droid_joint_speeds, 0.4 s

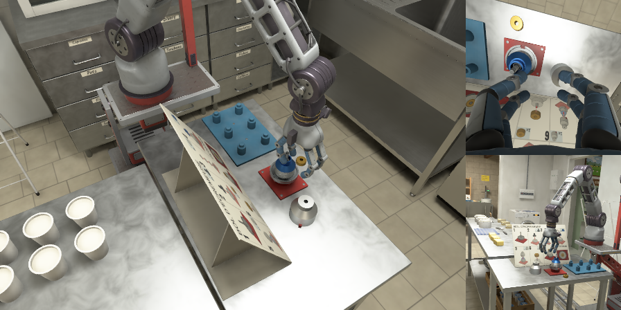R joints -24 34 104 0 40 10, 751 227 1005, 4 1 -100, 97 23 4, 50, tips 19 -33 146, 18 33 146, -18 32 146, -18 -32 147. Torso joints 499. Base. Camera 1151 -187 1657, -58 32 -75, 49 87 -1

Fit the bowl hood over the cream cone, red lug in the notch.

[0.05, 0.11, -0.14, 0.01, 0.07, 1.47, 0.61, 0.000, 0.000, 0.000, 0.000, 0.000, 0.000, 0.000, 0.000, 0.000, 0.000, 0.000, 0.000, 0.000, 0.000, 0.000, 0.000]
